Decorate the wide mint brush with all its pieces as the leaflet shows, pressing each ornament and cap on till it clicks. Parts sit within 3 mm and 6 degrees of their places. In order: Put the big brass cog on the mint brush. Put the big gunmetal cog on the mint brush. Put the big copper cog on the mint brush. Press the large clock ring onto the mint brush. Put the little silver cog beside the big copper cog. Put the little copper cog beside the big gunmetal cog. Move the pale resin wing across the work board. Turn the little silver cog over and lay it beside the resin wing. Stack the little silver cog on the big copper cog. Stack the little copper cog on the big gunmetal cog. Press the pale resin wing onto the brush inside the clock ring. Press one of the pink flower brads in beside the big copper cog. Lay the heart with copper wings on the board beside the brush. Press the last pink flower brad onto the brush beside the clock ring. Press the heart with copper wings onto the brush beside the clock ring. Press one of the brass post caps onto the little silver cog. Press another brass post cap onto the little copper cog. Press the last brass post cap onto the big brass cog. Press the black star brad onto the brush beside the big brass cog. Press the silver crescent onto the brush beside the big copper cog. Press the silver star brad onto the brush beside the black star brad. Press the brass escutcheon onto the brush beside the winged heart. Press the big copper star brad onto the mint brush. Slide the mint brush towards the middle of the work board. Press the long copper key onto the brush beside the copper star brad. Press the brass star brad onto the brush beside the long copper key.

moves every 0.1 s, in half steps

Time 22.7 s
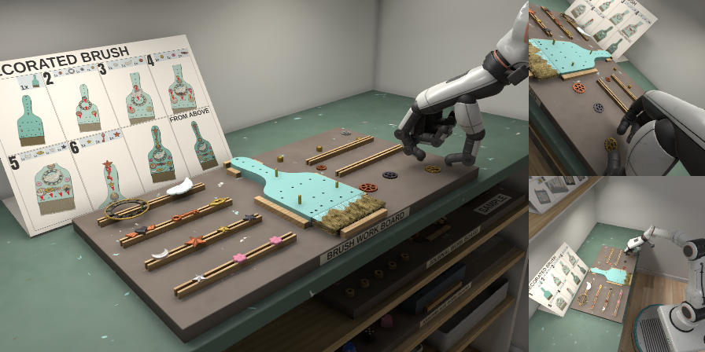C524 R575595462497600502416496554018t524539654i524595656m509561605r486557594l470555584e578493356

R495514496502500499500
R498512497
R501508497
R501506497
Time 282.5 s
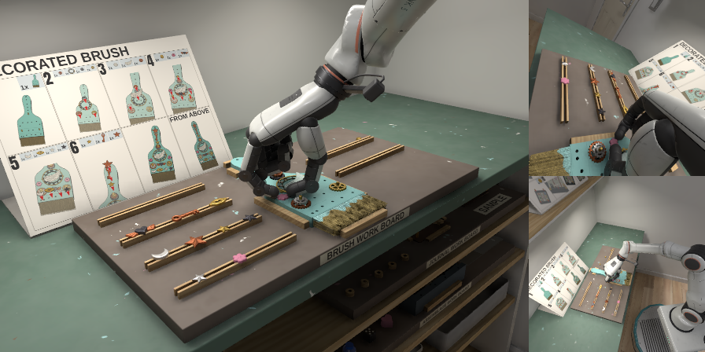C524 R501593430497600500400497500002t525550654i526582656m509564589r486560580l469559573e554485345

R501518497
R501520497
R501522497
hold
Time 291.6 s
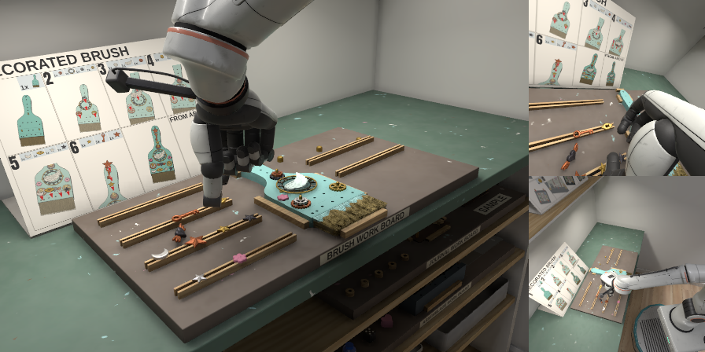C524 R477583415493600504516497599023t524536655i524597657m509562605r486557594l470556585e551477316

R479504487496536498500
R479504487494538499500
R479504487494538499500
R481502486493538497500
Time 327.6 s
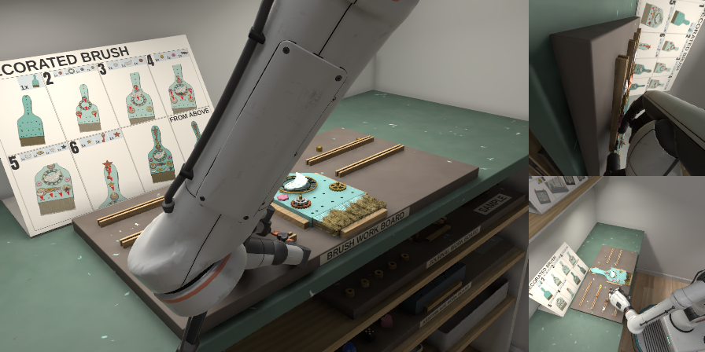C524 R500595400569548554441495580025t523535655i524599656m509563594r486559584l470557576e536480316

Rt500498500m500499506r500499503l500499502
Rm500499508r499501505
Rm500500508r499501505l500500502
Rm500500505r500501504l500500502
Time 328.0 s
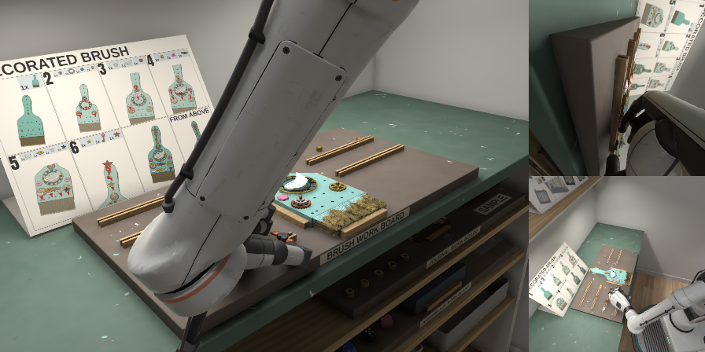C524 R500595400569548554441495580027t523532655i523600656m509562602r485560589l469557579e536480316

Rm500500503l501500502
Rm500500502r500499502l501500502
R499496498l501500502
R498494497r500499502l500500502
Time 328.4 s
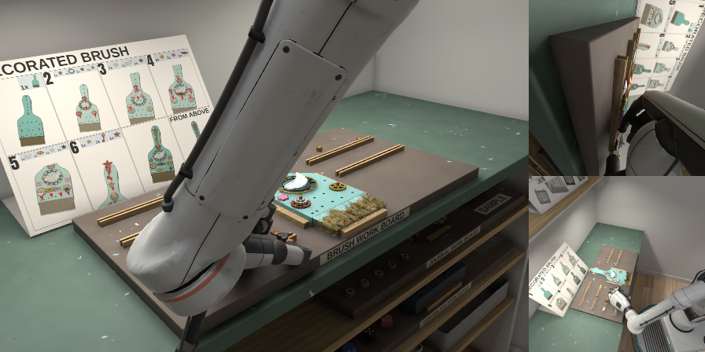C524 R500595400569548554441494580028t523532655i523600656m509562605r486559592l469557582e537480316

R495488496r500499501l500500502
R494484495r500499501l500500502
R497488495r500499501
Rl501499501
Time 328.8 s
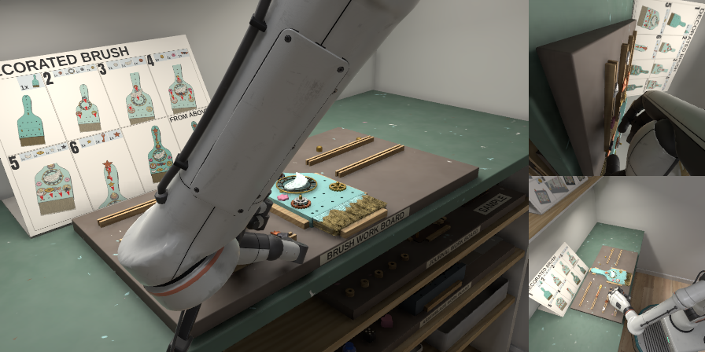C524 R499593399569548554441495580028t523532655i523600656m509562605r486557594l470555584e538479315

Rl501499501
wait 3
R501492502496508512500t501508500i501494500
R499486503495518525500t501513500i501489500
R497484499494522531500t501513500i502488500
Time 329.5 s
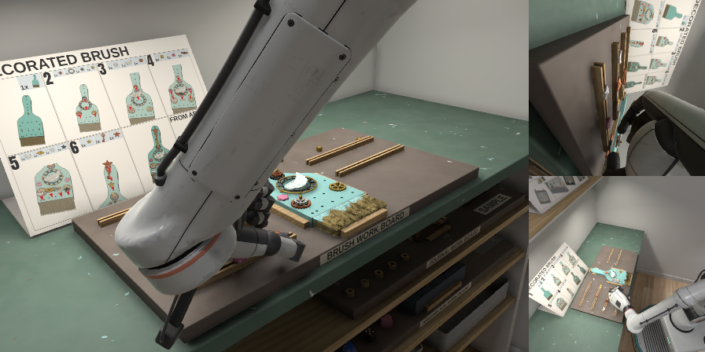C524 R499592399568555549447491584018t524539655i524595656m509562605r486557594l470555584e540479315

R494484495494522531500t500499500i500500499
R492484491494522531500t500499499i500500499m500500497r500500497l500501497
R490486490493522532500t500497500i500496500m500500501r500499500l501500500
R490488490491522530500t500502500i500496501m500500501r500500501
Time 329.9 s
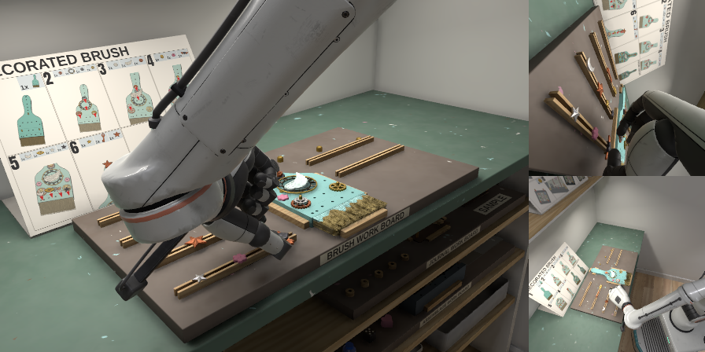C524 R496590396560572535464485592013t524542654i525591656m509562604r486557592l470556583e545478313

R490488490493522529500t500504501i500496501
R490490490494522531500t500503500i500499500r500501500
R492494488494522531500t500503499i500498499m500500496r500500496l500501497
R492494488494522531500t500502500i500498500m500500501r500499500l500500501
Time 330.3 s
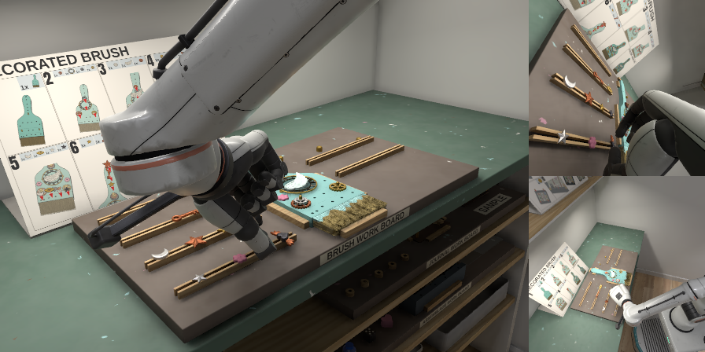C524 R493589393546586522484483597008t524545654i525588657m509562604r486557593l470556584e550477311

R492494488494522531500t500500499i500497499m499500500r500500499l500499500
R492494488491522530500t500500501i500499500m500500502r500500502l500499502
R492496488491520530500t500501499i500498499r500501500
R494498487494520531500t500501500i500501500r500500501
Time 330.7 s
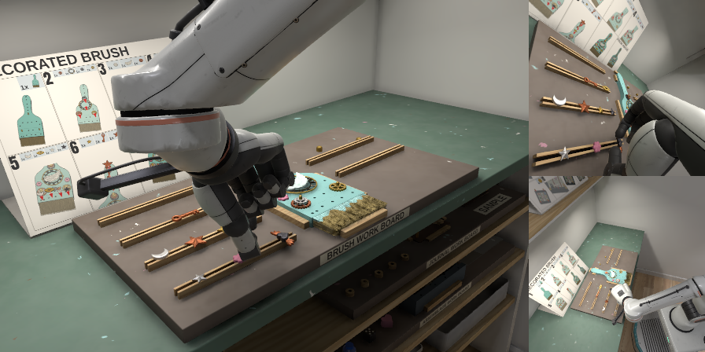C524 R490588390528595512503487599007t524546655i525586656m509561605r486557593l470555584e555476309

R495502486494522531500t500501500
R496502491493522529500
R498504494493522529500
R501504497494516523500i500499500
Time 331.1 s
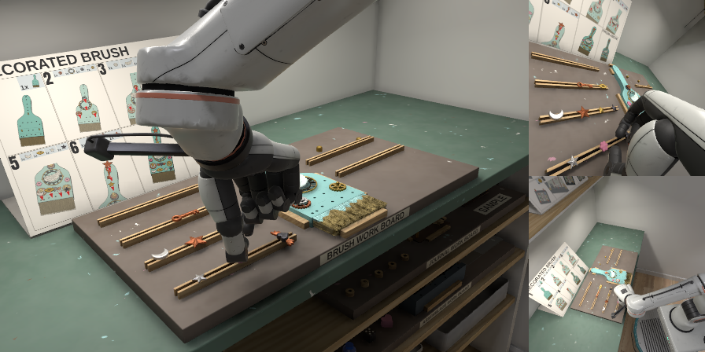C524 R488589388510599505520493598006t524547654i525587656m509562605r486557594l470555585e559476307

R501504497497510517500
R502500499
R502498499499502503500
hold
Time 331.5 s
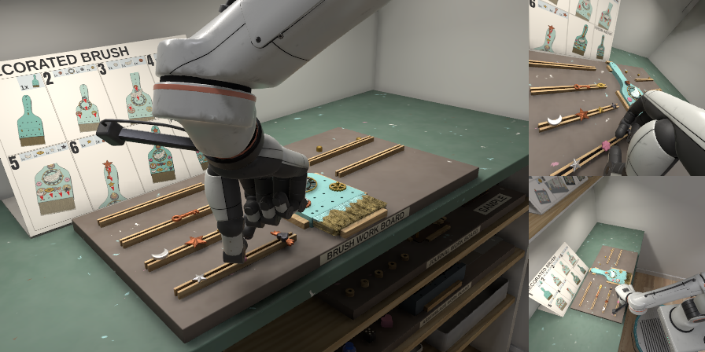C524 R488590387500600503527498596006t524547654i525587656m509562605r486557594l470555585e561476306

hold
R498508501
R495516503499502498500
R493518505
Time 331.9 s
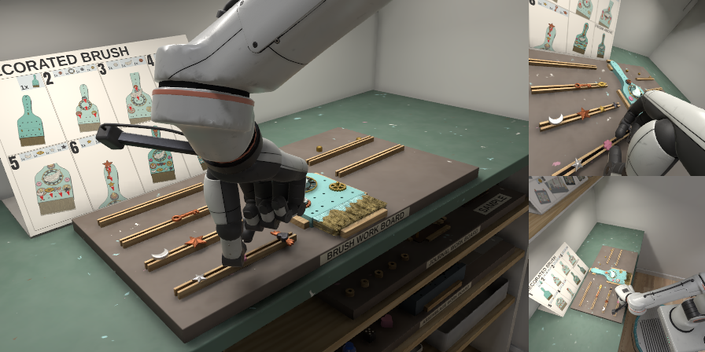C524 R487592387500600502528498596006t524547654i525587656m509562605r486557594l470555585e559476307

R493516505500504500500
R498514501
R500512500
R502508499
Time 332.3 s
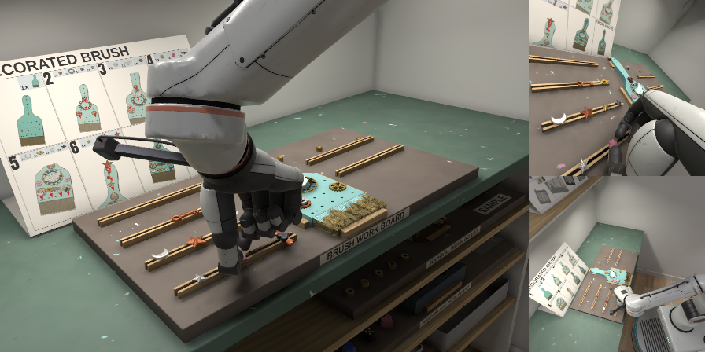C524 R486595388500600502530498595006t524547654i525587656m509562605r486557594l470555585e556476309

hold
R500500500
hold
Rt500505500i500495500
hold
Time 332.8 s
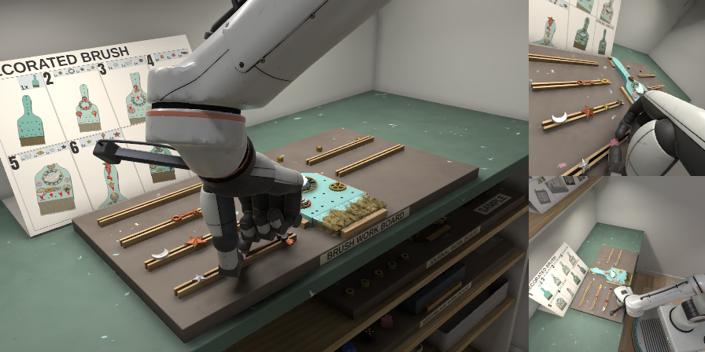C524 R486595388500600502529498596003t524549654i525584657m509562605r486557594l470555585e556476309

Ri501495500
Rt500499500i500498500
Rt500502498i501496498m500500499r500500499l501501499
Rt501507496i501492495m500500496r500500496l501501496
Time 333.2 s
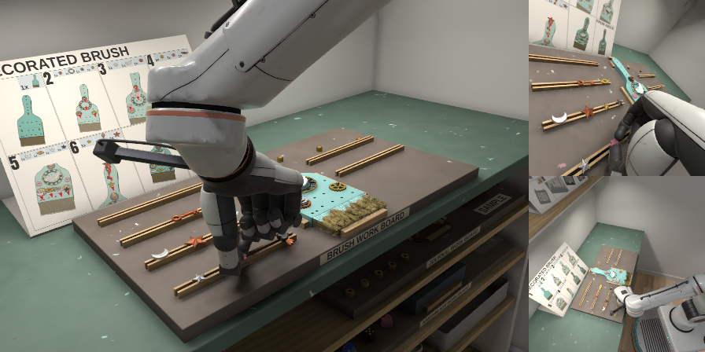C524 R486595388500600502530498596001t524550654i526582657m509562604r486557593l470556584e556476309

Rt501511495i502489494m500500495
Rm500500495r500500496l501501496
Rt501513494i502489494m500500495r500500496l501501496
Rm500500496r500500496
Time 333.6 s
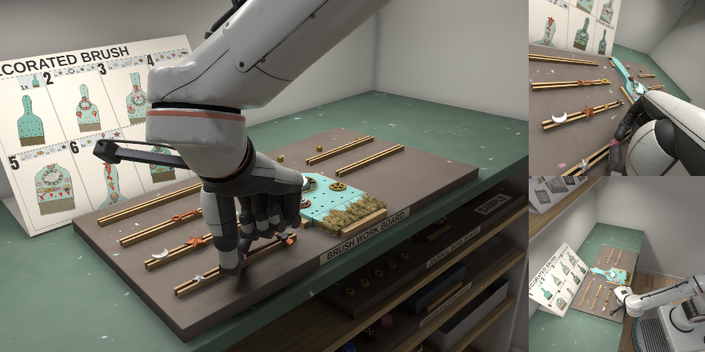C524 R486595388500600502529498596001t524550655i526582657m509562598r486557587l470557579e556476309

Rm500500496r500501496l500501497
Rm500500496r500501496l500501497
hold
R502492499m500500496r499501496l500501497
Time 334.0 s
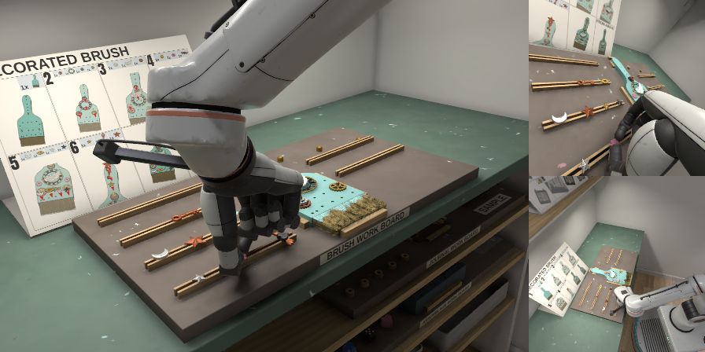C524 R486595388500600502529498596001t524550655i526582657m509562593r487558583l470558575e556476309

R502480499
R507474510m500501497r499502498l500501498
R519476528
R532480551500498500500m500502498r500502499l500501499
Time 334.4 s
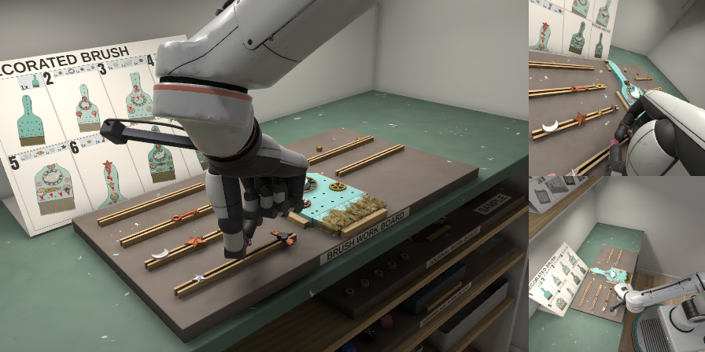C524 R489590392500600502529498596002t524550655i526582657m509563590r486559581l469559573e558476308

R543480570
R550482580r500502499
R552486583
R553490582
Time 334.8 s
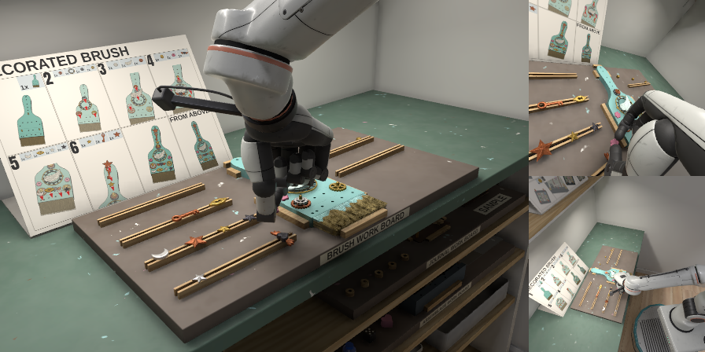C524 R499587409500600501528499596002t524550655i526582657m509564589r486561580l469560572e559476309

R555490584504498499500
R555492584
R552494583
R552498583
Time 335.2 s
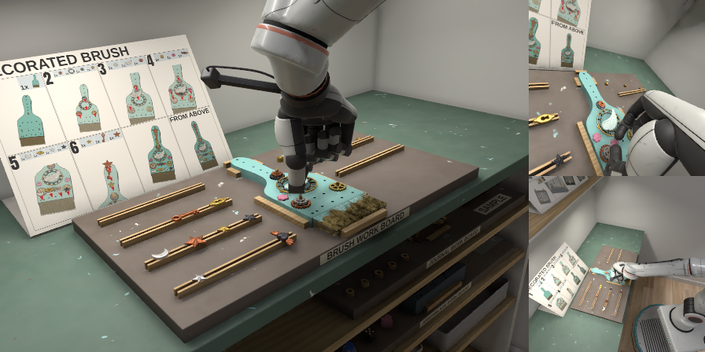C524 R510586427499600502527499596002t524550655i526582657m509564589r486561580l469560572e557476314

R553502582
R550508577
R541512564
R528516544503498498500
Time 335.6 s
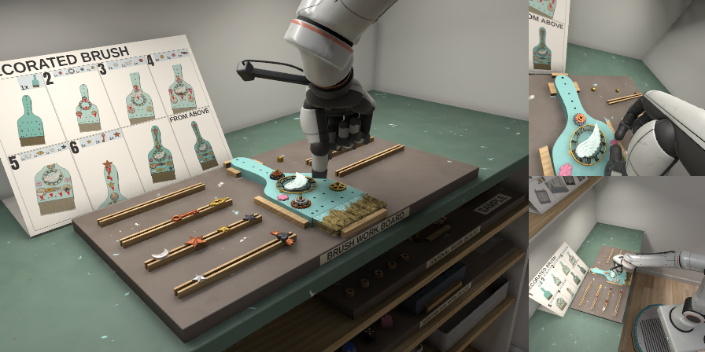C524 R519588441500600502527499596002t524550655i526582657m509564589r486561580l469560572e554478323

R517520525
R508516512
R502506503503500501500
hold
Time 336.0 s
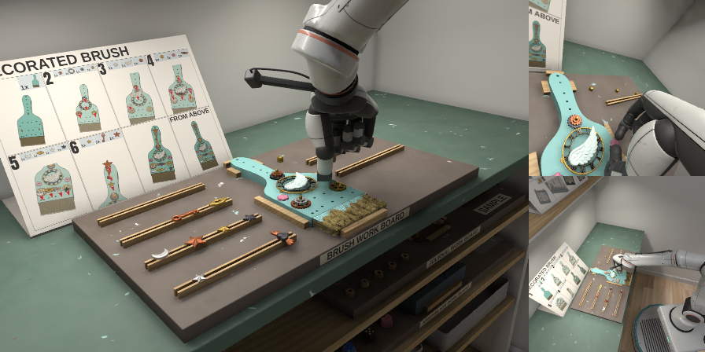C524 R522591445500600502526498597002t524550655i526582657m509564589r486561580l469560572e553479326

hold
hold
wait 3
R499498498
hold
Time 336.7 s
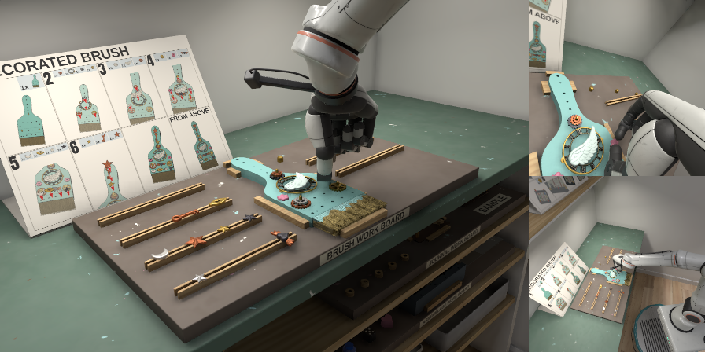C524 R522591445500600503526497596002t524550655i526582657m509564589r486561580l469560572e553478326

hold
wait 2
R501502497500502500500
R501504497
R500506500
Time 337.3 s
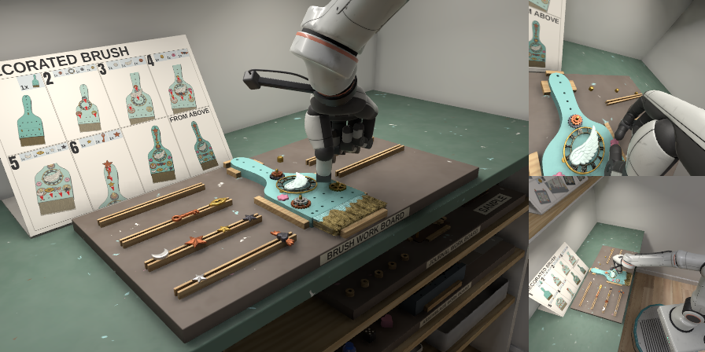C524 R521591445500600503527497596002t524550655i526582657m509564589r486561580l469560572e553479326

R500506500
R502506499
R501506497
R500506500
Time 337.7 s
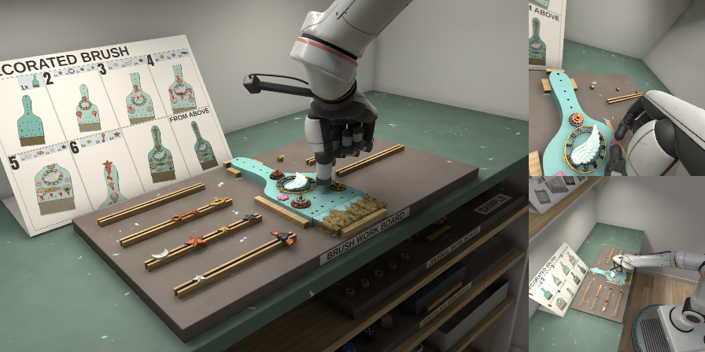C524 R521593445500600503527497596002t524550655i526582657m509564589r486561580l469560572e553479327

hold
hold
hold
R501504497
R501510497
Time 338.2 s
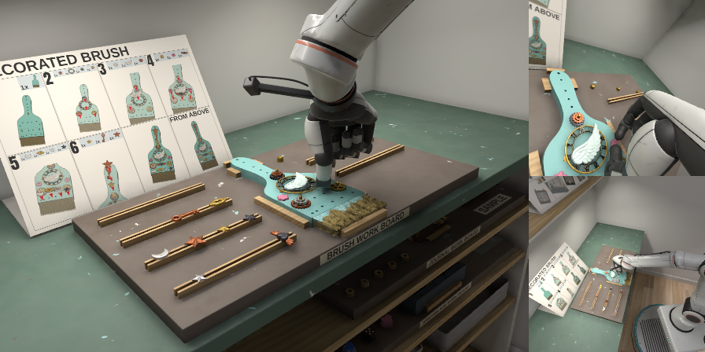C524 R521593445500600503527497596002t524550654i526582657m509564589r486561580l469560572e553479327

R502514499
R502518499
R501520497
R501522497
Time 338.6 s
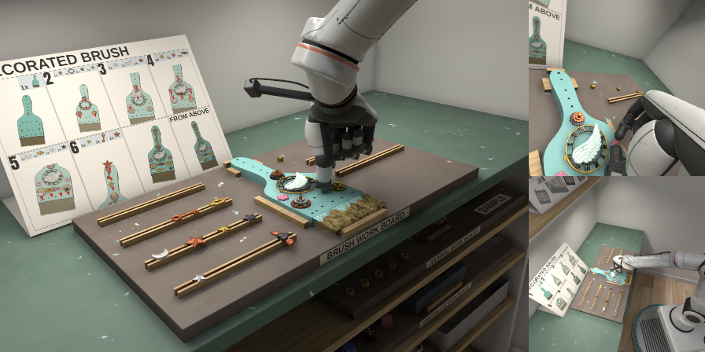C524 R521594445500600504527497596003t524549654i526582656m509564589r486561580l469560572e552479328

hold
hold
hold
R501508497t501506498i501494498
R501498497t500501500i500499500
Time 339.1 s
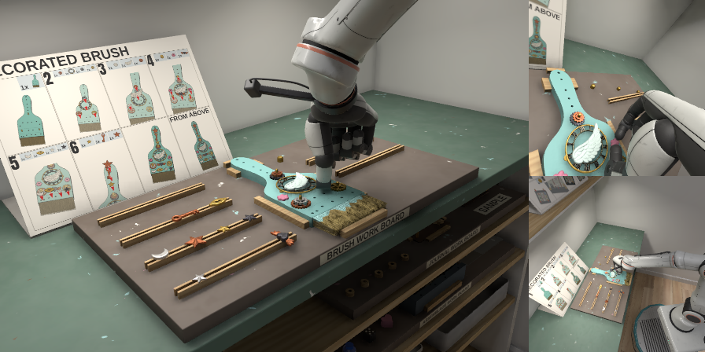C524 R521594445500600503527497596003t524549654i526582656m509564589r486561580l469560572e553479328

R502496499t500499500i500501500
R502494499t500498500i500502500
R500486500
R499480498500496500500i500503500m500499505r500498503l501498503
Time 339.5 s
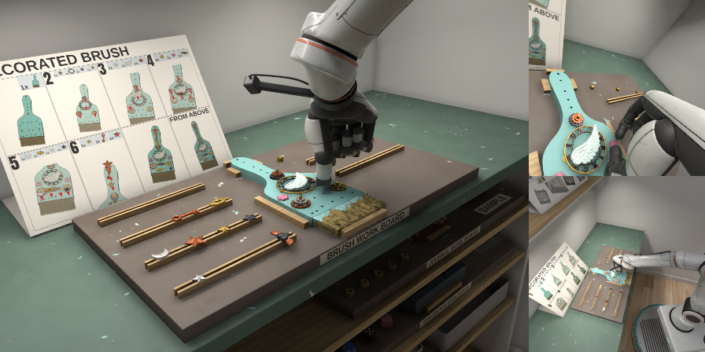C524 R521592445500600503527497596005t524548654i526584656m509564589r486561580l469560572e553479327

R498480494501484502500m500498510r500496505l500498504
R496486491501470502500i499502501m500498512r500497509l501497508
R493492483499464503500t500499501m499499510r500499506l500499505
R491494477499462503500t500500501m500500503r500500504l500500504
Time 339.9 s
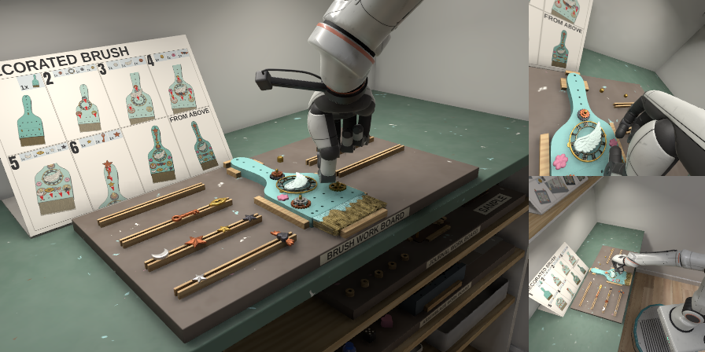C524 R520590442499600503505497600006t524547654i525587657m509561602r486558588l469557580e555478323

R490492478499464503500i500499500m500500503r500500503l500500502
R491494480499466503500m500500503r500500503l501500502
R491496480499470503500i500499500r500500503l501500502
R492498481499472503500r500500503l501500502
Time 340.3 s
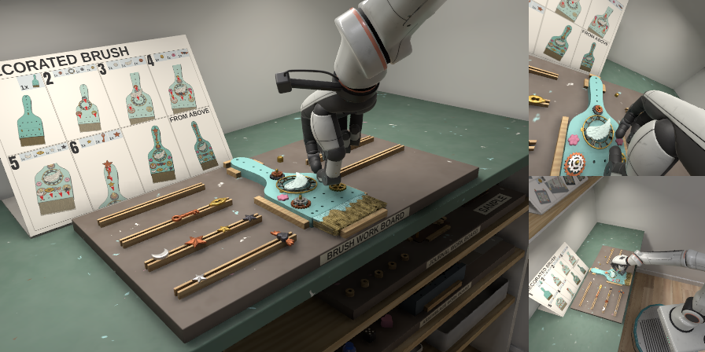C524 R518589438498600502480497598005t524547655i525586657m509561604r486557592l469557582e558477318

R492498481499472503500l500499502
R492496481499470503500m500501501
R492496481499470503500l500499501
R489498481499470503500
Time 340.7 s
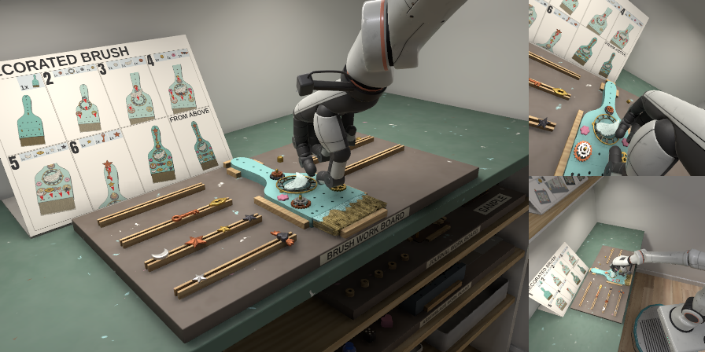C524 R516588434496600502459497591006t524547655i525586657m509562605r486557593l469556584e559477317

R488500479498468504500
R489498476498464504500
R487496477499462506500l501500500
R487498477501464504500
